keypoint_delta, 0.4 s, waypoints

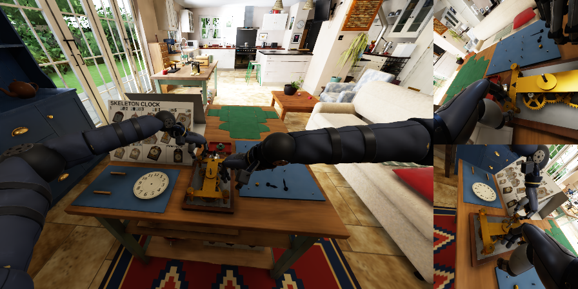R 52 392 313, 0 100 0, -70 0 71, 29, tips 15 25 124, 24 69 125, 6 68 125, -10 40 66, -21 39 60. L -79 427 481, 0 100 0, -88 0 -48, 15, tips 16 -32 124, 24 -63 125, 6 -61 125, -10 -43 56, -22 -42 51. Base. Camera 510, 0 60 80, 100 0 0

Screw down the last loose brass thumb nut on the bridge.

R500500500504500497497500503t500500500i500500500m500500500r500500500l500500500 L501499500511500511488500487t497483494i498509497m500506498r500500500l500500500
